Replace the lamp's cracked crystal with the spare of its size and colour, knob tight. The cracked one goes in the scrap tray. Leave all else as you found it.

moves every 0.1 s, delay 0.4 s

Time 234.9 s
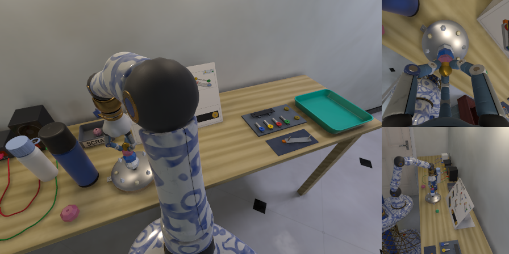C545 R443629358500600500598500522020t500482647i515509646m483509647e492533302

R500499499500540500500
R500500499500527500500
R500500499500516500500
R500499499500509500500e496499497
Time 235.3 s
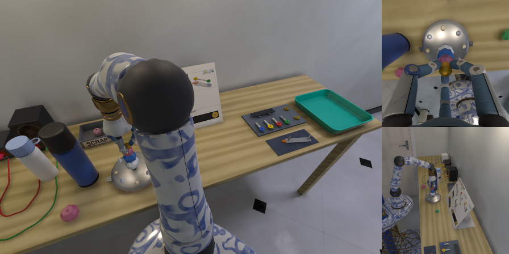C545 R443629358500600500586500448021t500482646i515509646m483509647e491533301

R500499499500504500500
R500499499500503500500e493500495
R500500499500503500500e492500494
R499499499500503500500e493500495
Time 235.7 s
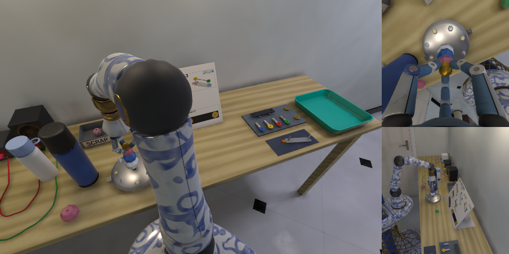C545 R443629358500600500573500431020t500482646i515509646m483509647e490533300

hold
hold
hold
R500499499500498500500t500504498i494498497m506496497
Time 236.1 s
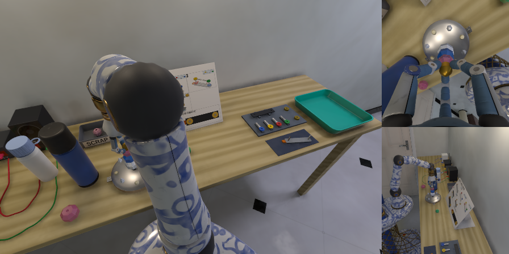C545 R443629358500600500569500427021t500482646i516510646m483510647e487533298

R500499499500497500500t500501500i499500500m501500500
R500500499500494500500t500499500i501501500m499501500
R500500499500487500500t500499500i501501500m499501500
R500500499500470499500t500498500i502501500m498501500
R500500500500454499500t500497500i502501500m498501500
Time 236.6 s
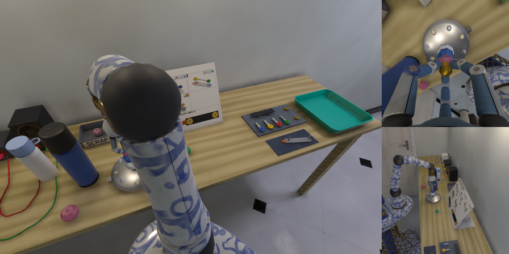C545 R443629358500600500570500428021t500482647i516510646m483510647e487533298

R500500500500446500500t500496500i503502500m497502500
R500500500500444500500
R500499500500444499500i501501500
R500499500500445499500i501500500
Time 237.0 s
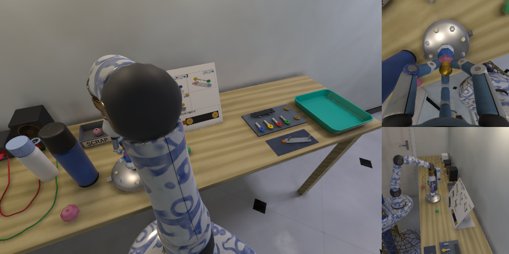C545 R443629358500600500589500454026t500480647i518511647m481511647e487533298

R500500500500444500500
R501500500500444500500
R501500500500444500500
R500500500500445499500
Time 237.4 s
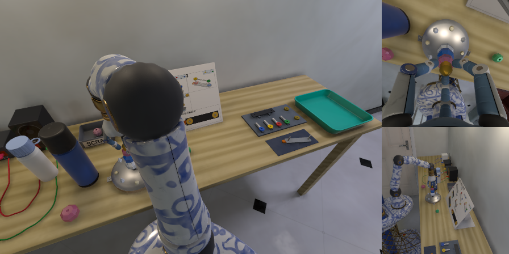C545 R443629358500600500591500542032t500476647i520512647m479512647e488533298

R500500500501444499500
R500500500500444500500
R500500500500445500500
R500500501500445499500
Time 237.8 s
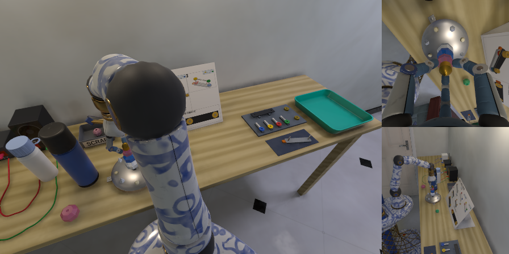C545 R443629358500600500541500591032t500476647i521512647m479512647e489533299

R500499500500444499500
R500499500500444499500
R500500500500444500500
R500500500500445500500
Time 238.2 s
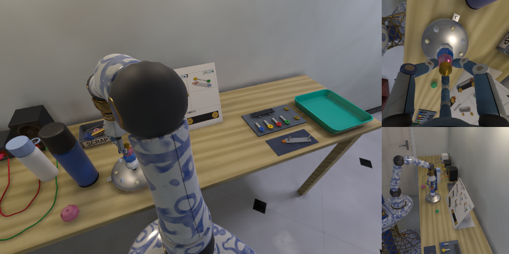C545 R443629358500600500451500587032t500476647i521512647m479512647e489533299

R500500500500444499500
R500500500501444499500
R500500500500445500500e505500503
R501499500500445499500
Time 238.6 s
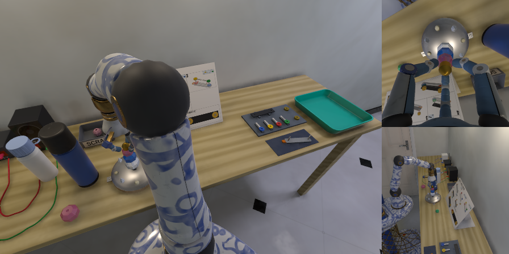C545 R443629358500600500406500534032t500476647i521512647m479512647e490533300

R501500500500444499500
R499500499500444500500
R500500500500444500500
R500500500501444500500
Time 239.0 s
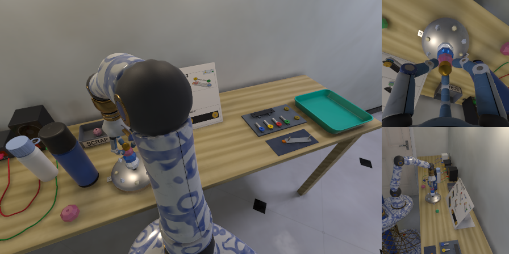C545 R443629358500600500411500455032t500476647i521512647m479512647e491533301

R500500500501444499500
R501499500500445499500
R500499500500451499500
R500500500500459500500
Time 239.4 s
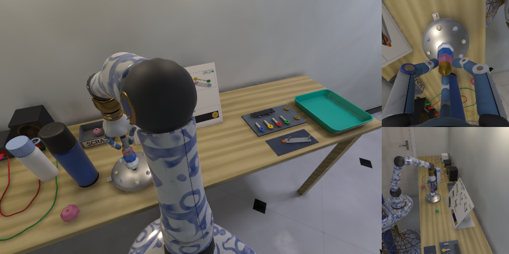C545 R443629358500600500483500401032t500476647i521512647m479512647e492533302

R500500499500474500500e506501505
R500500500500487500500
R501501501500493500500e509502509
R500500500500494500500e512503511
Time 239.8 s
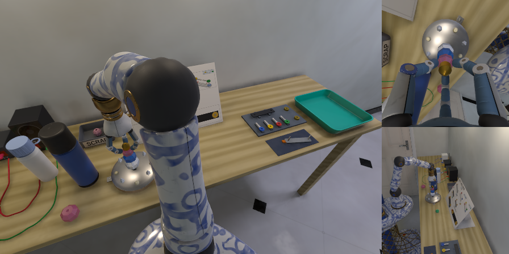C545 R443629358500600500552500415032t500476647i521512647m479512647e493533302

R501500500500494500500e513503511
R500500500500493500500e513504512
R499500500500492500500e514505513
R500500500500491500500e515506515
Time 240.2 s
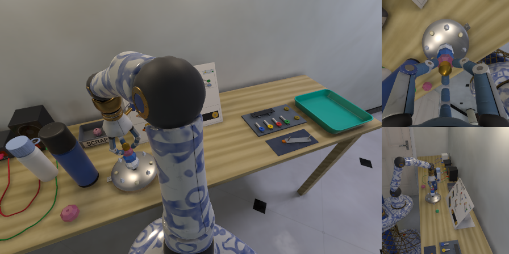C545 R443629358500600500565500424032t500476647i521512647m479512647e497534306

R500500500500489500500e517508518
R500500500500488500500e519511521
R500500500500487500500e522514525
R500500500499486500500e523518529
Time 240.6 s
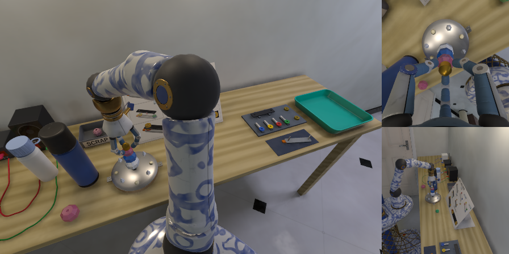C545 R443629358500600500573500432032t500476647i521512647m479512647e503536311

R500500500499485500500e523523531
R500500501500485500500e522525531
R500500501500491500500
R500500500500497500500
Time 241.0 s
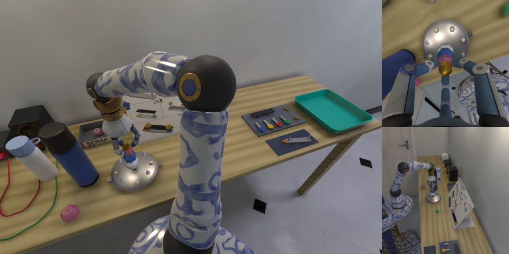C545 R443629358500600500585500448032t500476647i521512647m479512647e512542322

Re501502502
hold
hold
R500500499500502500500t500504500i497499500m503498500e501502502
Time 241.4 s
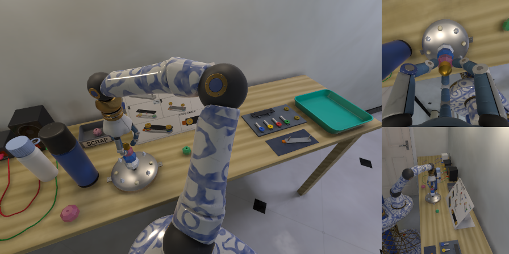C545 R443629358500600500592500460032t500476647i521512647m479512647e517549330

R500500499500504500500t500506500i496497500m505497500e502504504
R501500500500508500500t500506500i496497500m505497500e503505504
R500499501500514500500t500506500i496497500m505497500
R500500500500524500500t500501499i495498500
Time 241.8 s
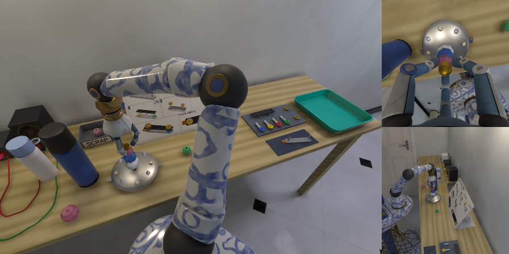C545 R443629358500600500592500460032t500476647i521512647m479512647e518549331

R500500500500534500500t500503498i498499499m503498498
R501500500500544500500t500509496i491495495m511493494
R500500500500551501500t500516493i484491490m518489489e484481476
R500500500500554501500t500519491i479488487m522487486
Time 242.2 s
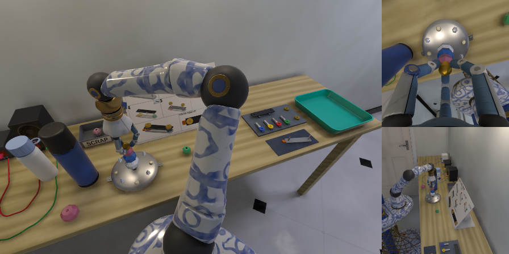C545 R443628358500600500584500446023t500481648i517510647m483510648e517549330

R501500500500555501500i480488488
R501499501500555500500
R501499500500555500500
R501499500500555501500
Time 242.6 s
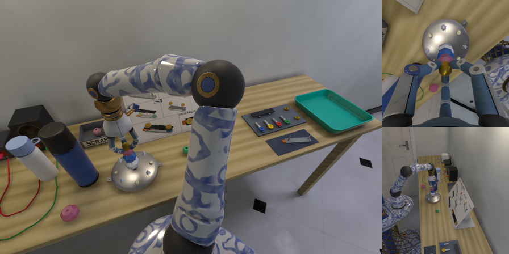C545 R443629358500600500522500402020t500482647i515509646m484509647e511541321

R501499500500554501500
R501499500500555500500
R500499500499555500500
R500499500500555501500
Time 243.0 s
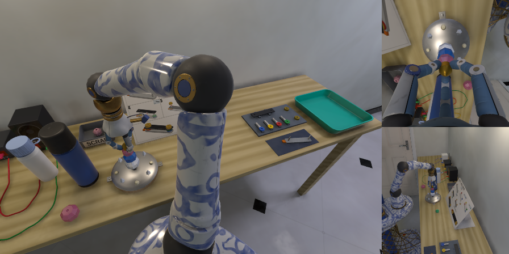C545 R443629358500600500453500412020t500483647i515509646m484509647e504537312

R501499500500555501500
R500499500500555501500e495498495
R500499500500555500500
R500499500500555500500
